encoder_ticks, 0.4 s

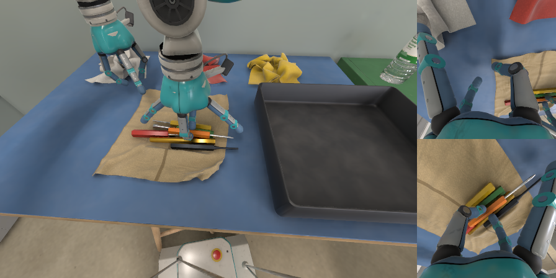R joints 78 18 -93 90 78 -70 -74, 377 -8 28, -1 0 -100, -96 29 1, 11, tips 0 -10 123, 98 0 106, 0 14 123, -98 0 107. L joints 72 25 -77 53 -94 72 -24, 565 130 46, -1 -9 -100, 42 -90 8, 28, tips 0 21 123, 96 0 109, 0 -21 123, -96 0 109. Torso joints 490. Base. Head -9 52. Camera 151 -11 277, 61 -9 -79, -15 -99 0
2934,2255,993,3067,2935,1251,1203,11,0,-10,123,98,0,106,0,14,123,-98,0,107,2870,2327,1176,2653,977,2872,1775,28,0,21,123,96,0,109,0,-21,123,-96,0,109,490,0,0,2048,1950,2636

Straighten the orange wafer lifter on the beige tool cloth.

2934,2255,993,3067,2935,1251,1203,0,0,0,120,99,0,106,0,9,123,-98,0,107,2870,2327,1176,2653,977,2872,1775,28,0,21,123,96,0,109,0,-21,123,-96,0,109,490,0,0,2048,1950,2636
